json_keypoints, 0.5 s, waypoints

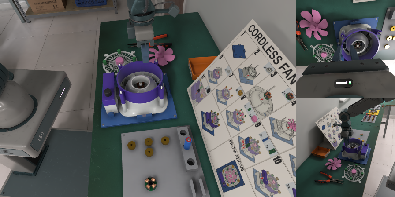R 525 157 139, 1 -1 -100, 22 -97 1, 26. Camera 605 -335 542, -10 61 -78, 99 10 -5
{"arm": {"points": [523.9, 157.5, 259.2, 519.6, 179.1, 139.0, 529.9, 133.9, 139.5]}}

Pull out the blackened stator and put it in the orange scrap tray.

{"arm": {"points": [510.5, 99.4, 227.2, 505.4, 121.6, 107.2, 515.8, 76.4, 107.3]}}
